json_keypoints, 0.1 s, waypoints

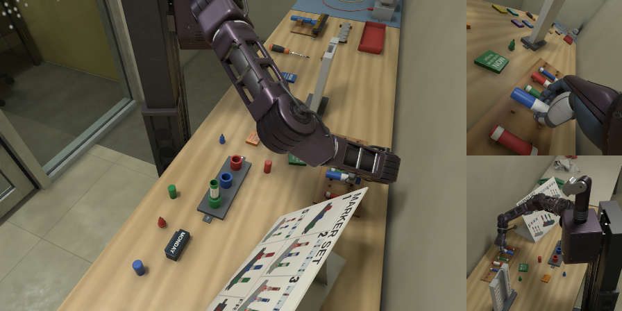R 437 -319 48, -12 9 -99, 42 91 3, 17, tips 13 24 104, 20 53 106, 5 53 105, -8 34 48, -18 34 44. Base. Camera 74 -835 695, 4 69 -73, 100 -4 2
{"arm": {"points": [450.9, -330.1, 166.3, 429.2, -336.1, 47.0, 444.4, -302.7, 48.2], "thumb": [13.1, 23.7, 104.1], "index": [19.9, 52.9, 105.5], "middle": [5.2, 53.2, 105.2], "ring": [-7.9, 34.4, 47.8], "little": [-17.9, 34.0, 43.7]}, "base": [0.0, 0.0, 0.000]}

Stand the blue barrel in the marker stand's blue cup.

{"arm": {"points": [432.1, -302.9, 188.3, 453.5, -298.3, 69.7, 461.6, -278.0, 74.1], "thumb": [14.0, 35.5, 100.7], "index": [18.9, 46.1, 103.6], "middle": [5.4, 48.3, 102.9], "ring": [-7.9, 34.5, 47.5], "little": [-17.6, 34.0, 43.7]}, "base": [0.2, 0.1, 0.000]}
